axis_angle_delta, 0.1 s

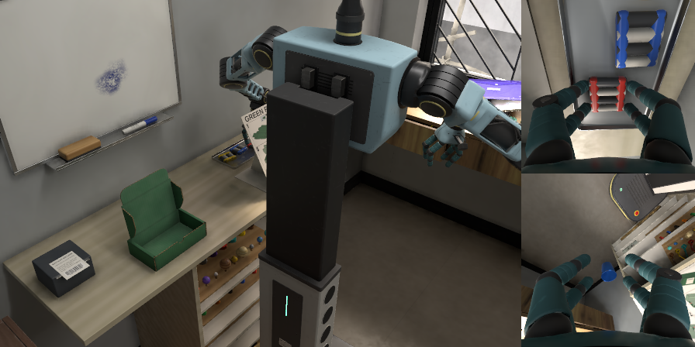R 412 -165 1051, 0 21 -98, -72 68 15, 45, tips 19 -31 131, 19 31 131, -19 30 131, -19 -31 131. L 384 554 872, 0 8 -100, -1 100 8, 48, tips 18 32 131, 19 -33 131, -19 -33 131, -19 32 131. Base. Camera -970 -547 1865, 65 52 -55, 62 -78 0

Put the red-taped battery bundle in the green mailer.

right position: 0.0 0.0 0.0; gripper: 4.5; thumb: 0.0 0.0 0.0; index: 0.0 0.0 0.0; ring: 0.0 0.0 0.0
left gripper: 3.1; thumb: 0.0 -1.6 -0.4; index: 0.0 2.6 -0.7; middle: 0.0 2.7 -0.7; ring: 0.0 -2.7 -0.8
base: 0.0 0.0 0.0
